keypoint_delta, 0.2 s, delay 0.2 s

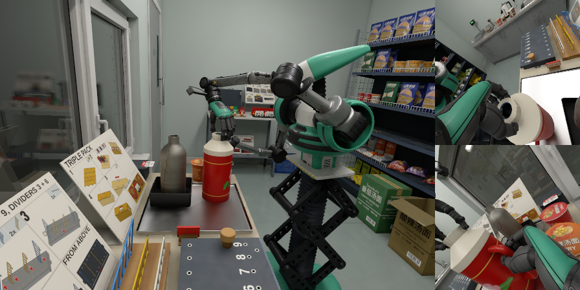R 15 360 1051, 9 13 -99, -100 0 -9, 2, tips 15 37 124, 21 55 125, 4 54 125, -13 50 122, -28 59 109. L 18 240 959, 1 100 0, -59 0 80, 52, tips 14 -12 124, 21 -79 125, 4 -81 126, -13 -76 121, -27 -78 110. Base. Camera 519, 2 28 96, 100 -6 0

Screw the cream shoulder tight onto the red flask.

R500500500496500500505501501t500501500i500500500m500500500r500499499l500500500 L499501503531500496470500504t506453485i499525494m501517496r500503500l500504500 B500500500
